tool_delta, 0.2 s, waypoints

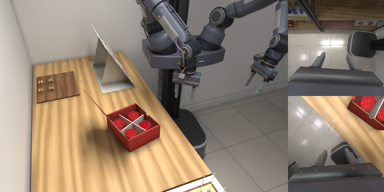R 183 593 842, 0 100 0, -94 0 34, 59. L 514 591 912, -33 94 -9, -26 0 96, 70. Base. Camera 726, 0 58 82, 100 0 0

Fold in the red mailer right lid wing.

R500500500500500501500 L500500500500500499500 B541541398
